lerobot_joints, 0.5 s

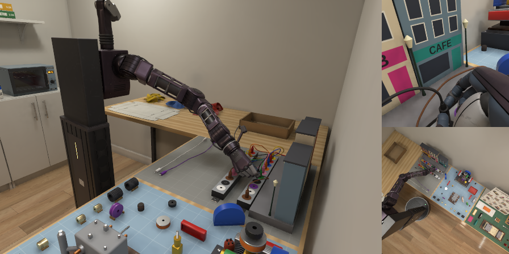R joints 53 47 125 66 -22 -26 4, 98 -800 57, 42 -62 -67, -82 -58 2, 2, tips 14 29 90, 15 49 92, 6 37 53, -9 36 47, -18 35 42. Torso joints 663. Base. Camera -612 -1045 490, 74 58 -35, 63 -78 3
{"j1.pos": 52.9, "j2.pos": 46.9, "j3.pos": 125.2, "j4.pos": 66.1, "j5.pos": -21.8, "j6.pos": -26.4, "j7.pos": 3.6, "grip.pos": 2, "thumb_x.pos": 14.0, "thumb_y.pos": 29.0, "thumb_z.pos": 90.4, "index_x.pos": 15.1, "index_y.pos": 49.3, "index_z.pos": 91.8, "middle_x.pos": 5.7, "middle_y.pos": 37.4, "middle_z.pos": 53.1, "ring_x.pos": -8.8, "ring_y.pos": 35.8, "ring_z.pos": 47.1, "little_x.pos": -18.3, "little_y.pos": 34.8, "little_z.pos": 42.4, "t1.pos": 663.4, "forward.pos": 0.0, "left.pos": 0.0, "turn_left.pos": 0.0}

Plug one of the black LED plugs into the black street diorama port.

{"j1.pos": 52.4, "j2.pos": 47.1, "j3.pos": 125.7, "j4.pos": 65.3, "j5.pos": -21.8, "j6.pos": -25.9, "j7.pos": 3.7, "grip.pos": 0, "thumb_x.pos": 14.6, "thumb_y.pos": 36.8, "thumb_z.pos": 86.3, "index_x.pos": 16.2, "index_y.pos": 41.2, "index_z.pos": 87.5, "middle_x.pos": 5.7, "middle_y.pos": 37.4, "middle_z.pos": 53.1, "ring_x.pos": -9.0, "ring_y.pos": 35.9, "ring_z.pos": 47.0, "little_x.pos": -18.0, "little_y.pos": 34.8, "little_z.pos": 42.3, "t1.pos": 663.4, "forward.pos": -0.1, "left.pos": 0.0, "turn_left.pos": 0.0}
